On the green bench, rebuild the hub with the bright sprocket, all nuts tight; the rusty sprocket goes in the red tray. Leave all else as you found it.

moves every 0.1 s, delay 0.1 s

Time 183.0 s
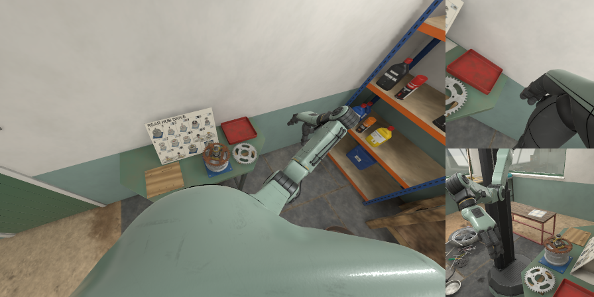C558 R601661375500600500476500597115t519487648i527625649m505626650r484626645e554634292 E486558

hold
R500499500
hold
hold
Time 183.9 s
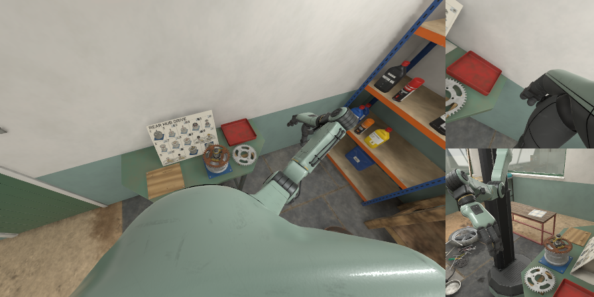C558 R601662375500600500476500597111t519487648i525625649m505610649r484617646e554634292 E486558

Ri494500499m502443451r502432450
Rm504468451r503457443
Rr502486461
hold
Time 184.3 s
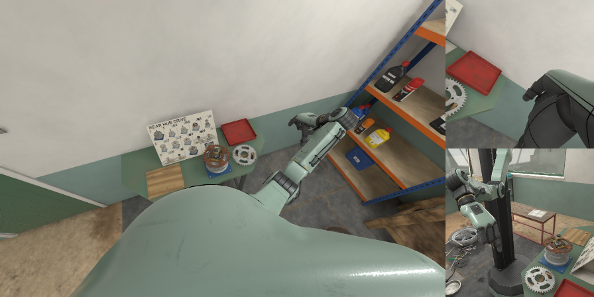C558 R601662375500600500476500597083t519487647i519625648m508553593r486548588e554634292 E486558

Rm500499497r500500493
Rr500501495
Ri500496501
R498498500t500504501i500490502
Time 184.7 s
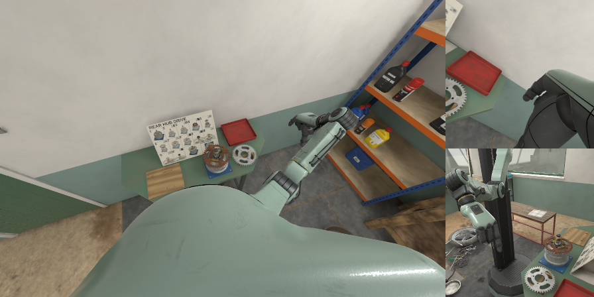C558 R601662375500600500476500597082t519487647i519624648m508552590r487548580e554634292 E486558

R496495500t500507501i500487501
R489494499t500510501i500487501
R480496499t500510500i500489500
R470500499t500510500i500490498
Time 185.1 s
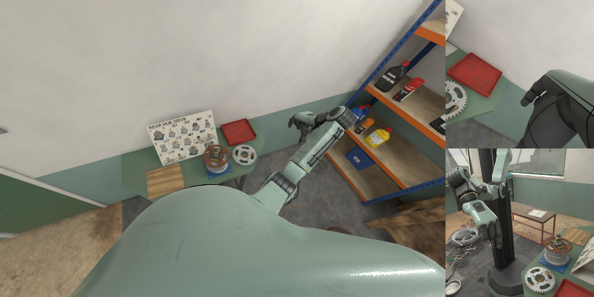C558 R596660375500600500476500597063t520498649i519607650m508552590r487548580e551636292 E486558

R461503499t500510500i500490492
R454506499t500510499i501490487
R449507499t500510495i502491484
R448508499t500511487i502491488
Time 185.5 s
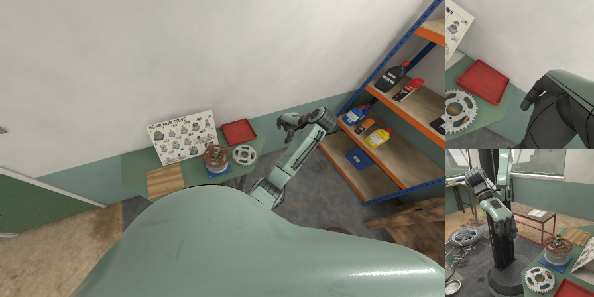C558 R576663375500600500476500597042t520511647i521592636m508552590r487548580e539645288 E486558

R448508498t502511482i502491494
R447507498500501501500t502509486i502490499
R447507499t501508492i500495500
R448507499t500509497i500496500
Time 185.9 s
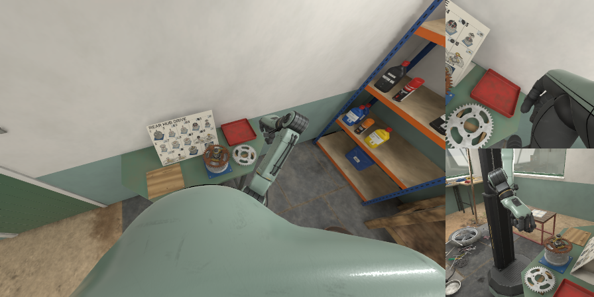C558 R553666374500600500477500597023t522524630i523581630m508552590r487548580e525653283 E486558

R448508499t500508499
R448508499t500499502i501495499m500500499r500500499
R448508499t500496500i500499500r500500499
R448508499t501500499i500501500r500501500
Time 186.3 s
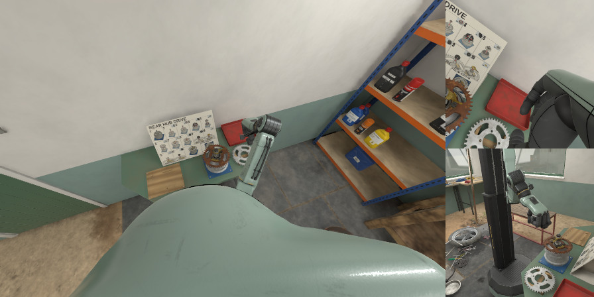C558 R530669374500600500477500597018t522528630i523578630m508552589r487548579e514657277 E486558

R448508498i500499500r500500501
R452507498500500500500t501511497i501491497m500500497r500500498
R456506499t500501500i500501500m500500501r500499500
R462506499t499501501m500500501
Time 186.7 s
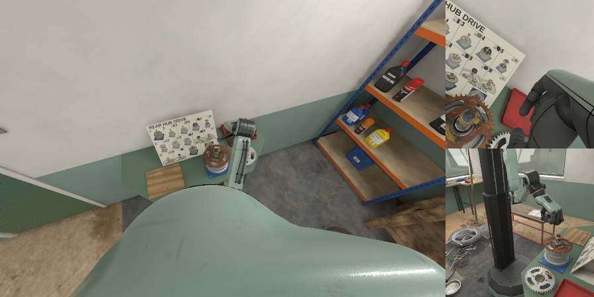C558 R508673373501600500477500597009t523535627i524574629m508552588r487548579e506660272 E486558

R468507499r500500501
R475508499
R481508500
R488507500500501501500
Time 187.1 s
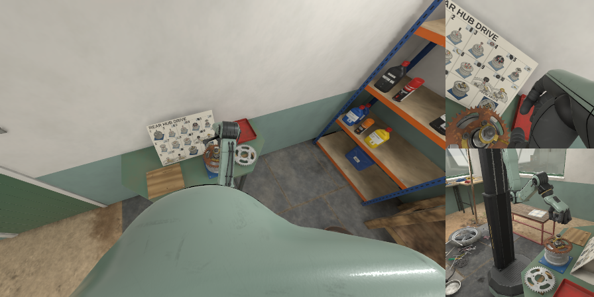C558 R496676373501600500477500597014t522533629i523580630m508552589r487548580e503661270 E486558

R495506500
R499504500
hold
hold
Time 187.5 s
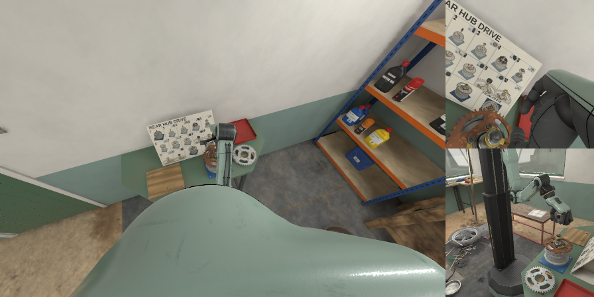C558 R495678373500600500478500598014t522533629i523580630m508552589r487548580e502661269 E486558

R500497500
R500494499500502500500
R500494499500505500500
R500497499500508500500
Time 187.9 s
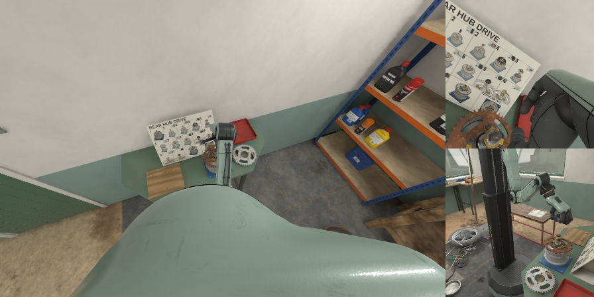C558 R495676372500600500482500598014t522533629i523580630m508552589r487548580e502661269 E486558

R500502498500513500500
R500505497500517500500
R501507497500521499500
R500508497500523499500
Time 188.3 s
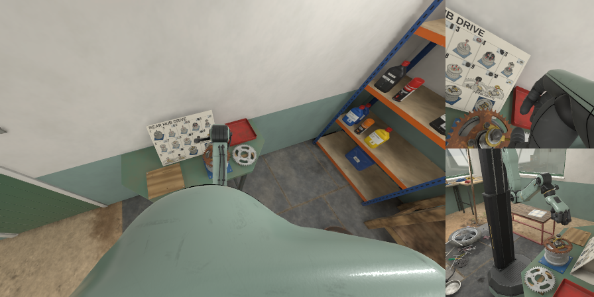C558 R495678371500600500507500600014t522533629i523580630m508552589r487548580e500662266 E486558

R500509497500524500500
R500510497500525500500
R501509497500524499500
R501508497500522499500
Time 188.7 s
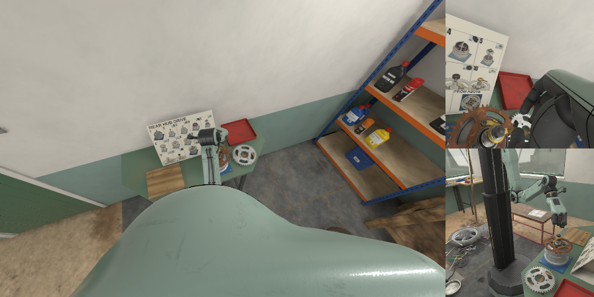C558 R496682370500600500543500590014t522533629i523580630m508552589r487548580e498662264 E486558

R500507497500520500500
R500507497500517500500
R500507498500514499500
R500507499500511500500
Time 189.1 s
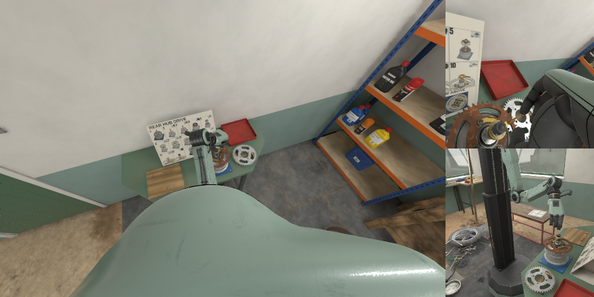C558 R496685369500600500566499575014t522533629i523580630m508552589r487548580e496662265 E486558

R500509499500508500500
R500510499500505500500
R500510499
R500507500
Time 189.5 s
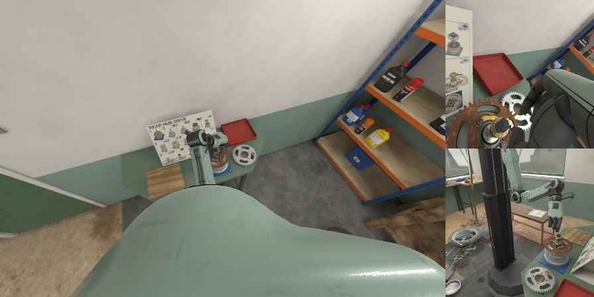C558 R496689368500600500572500569014t522533629i523580630m508552589r487548580e495662265 E486558

R500504500
hold
hold
hold
R499504502
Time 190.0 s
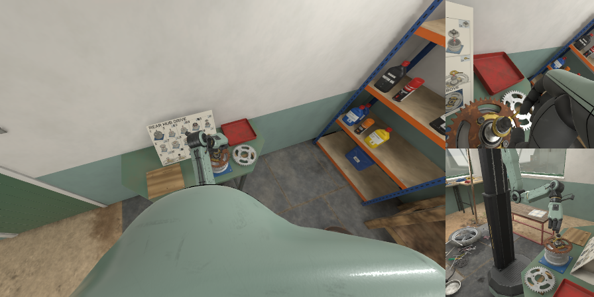C558 R496690368500600500572500569014t522533629i523580630m508552589r487548580e495662265 E486558

R498509504499501500500
R497512506
R497513507
R498512504
